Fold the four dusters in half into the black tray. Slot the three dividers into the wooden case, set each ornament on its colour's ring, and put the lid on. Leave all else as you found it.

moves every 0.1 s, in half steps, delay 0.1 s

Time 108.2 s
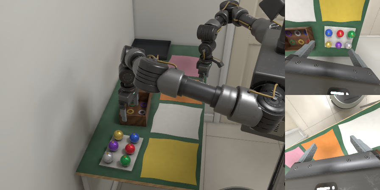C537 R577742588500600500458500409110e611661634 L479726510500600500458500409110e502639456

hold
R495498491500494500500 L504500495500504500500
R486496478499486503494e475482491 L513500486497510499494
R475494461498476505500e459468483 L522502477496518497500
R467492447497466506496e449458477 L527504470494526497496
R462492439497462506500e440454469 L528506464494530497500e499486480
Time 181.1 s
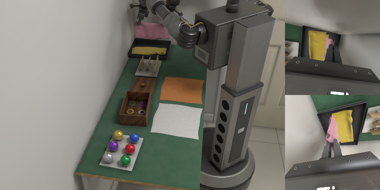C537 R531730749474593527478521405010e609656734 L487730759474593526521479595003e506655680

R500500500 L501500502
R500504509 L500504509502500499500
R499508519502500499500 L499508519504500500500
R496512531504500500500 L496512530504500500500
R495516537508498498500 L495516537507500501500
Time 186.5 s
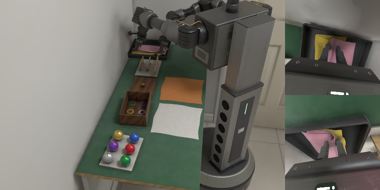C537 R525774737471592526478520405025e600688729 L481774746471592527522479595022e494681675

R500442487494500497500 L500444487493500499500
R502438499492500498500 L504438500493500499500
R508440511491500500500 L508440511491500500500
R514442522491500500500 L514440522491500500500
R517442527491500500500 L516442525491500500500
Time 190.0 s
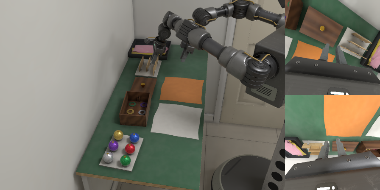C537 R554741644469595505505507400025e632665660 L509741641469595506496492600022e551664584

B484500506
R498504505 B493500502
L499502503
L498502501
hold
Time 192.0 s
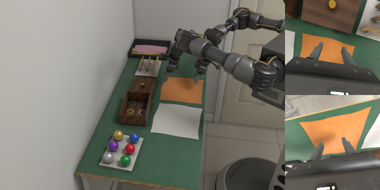C537 R573764623470595507482501402060e637681657 L528764631470595506519500598060e550671572

R509574491497504499500 L510574497500504500500
R500564500 L500564500
R496546502 L496546502
R497522499 L498522501500500500500
L500506500
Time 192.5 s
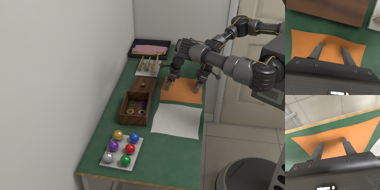C537 R574779621470595506479499402060e637693656 L530779631470595507521500598060e551682573

hold
hold
hold
hold
R500502500 L500502500
R498506501 L497506499
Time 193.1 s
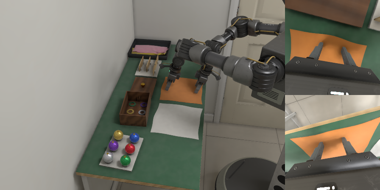C537 R574779621470595506479499402060e637694656 L530779631470595507521500598060e551683573

R498508501 L497508499
R498506501 L498506501
R498506501 L498508501
hold
R498506501500500500500
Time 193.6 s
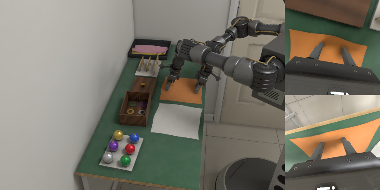C537 R574780621470595506479500402060e637694656 L530780631470595507521500598060e552684574

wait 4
R498506501500500500492 L498508501500500500490
L498506501500500500490
L498508501500500500490
R498508501 L498508501500500500490
R498508501500500500494 L497508499500500500496
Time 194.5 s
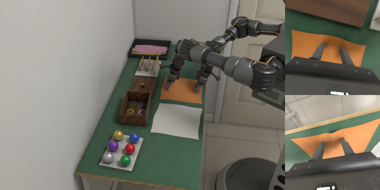C537 R574780621470595507479500402052e637694656 L530780631470595507521500598051e552684574

R498506501
hold
hold
R498508501499500498493 L498508501499500498492
hold
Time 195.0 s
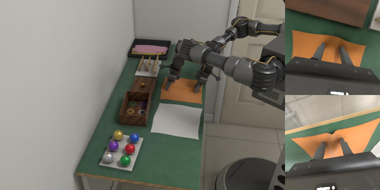C537 R574780621469595507479500402047e637694656 L530780631469595507521500598048e552684574

hold
R498506501 L498506501500500500500
R498506501500500500493 L497508499500500500494
hold
hold
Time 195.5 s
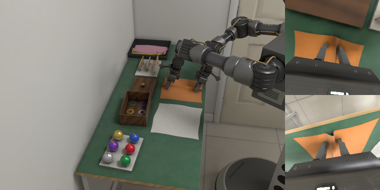C537 R574780621470595507479500402035e637694655 L530780631470595507521500598036e552684574

R498508501
R498508501500500500494 L498508501500500500493
hold
hold
hold
R501508502499502498493 L498508501500500500493
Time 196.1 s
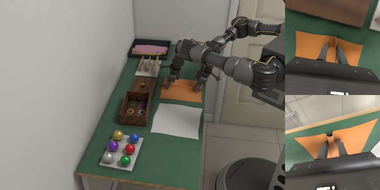C537 R573780621469595507479500402029e637694655 L530780631469595507521500598029e552684574

hold
hold
hold
R500508500500500500493 L500508500499500498493
hold
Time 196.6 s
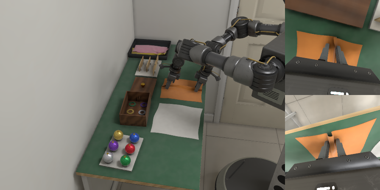C537 R573780621470595507478500402018e637694655 L530780631469595507521500598018e552684574

hold
hold
R501508502499500498493 L498508501500500500493
hold
hold
hold
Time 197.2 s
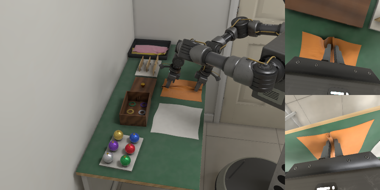C537 R573780621469595507479500402013e637694655 L530780631470595506521500598012e552684574

R499508503499500498493 L498508501500500500495
R499508503499500498493
R500508500499500498497
hold
R500508500500500500494 L497508499499500498495
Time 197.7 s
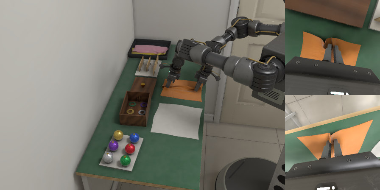C537 R573780621470595507478500402011e637694655 L530780631469595507521500598009e552684574

hold
hold
L497508499500500500500
hold
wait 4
R500498500499500498500 L497496499
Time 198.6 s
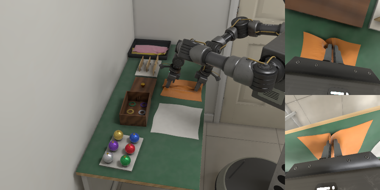C537 R573780621469595507478500402010e637694655 L530780631470595507522500598008e552684574

R500484500 L497484499
R498466501 L497466499
R500452500 L500452500
R502446499 L502446499
R502446499 L502446499
